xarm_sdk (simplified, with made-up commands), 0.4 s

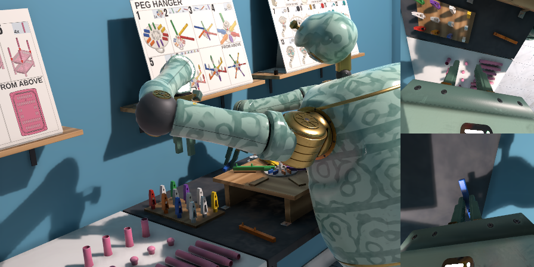R 675 -152 50, 38 9 -92, 86 32 39, 11. L 473 248 233, 0 0 -100, -100 2 0, 36. Base. Camera -502 1168 610, 68 -69 -24, -72 -69 -9
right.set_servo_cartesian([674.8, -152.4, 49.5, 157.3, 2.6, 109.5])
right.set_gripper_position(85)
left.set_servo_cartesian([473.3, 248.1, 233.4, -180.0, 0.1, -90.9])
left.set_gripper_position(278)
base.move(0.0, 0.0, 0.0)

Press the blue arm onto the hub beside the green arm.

right.set_servo_cartesian([613.4, -116.5, 103.8, 161.3, 6.2, 143.7])
right.set_gripper_position(0)
left.set_servo_cartesian([473.2, 248.4, 233.4, -179.9, 0.2, -90.9])
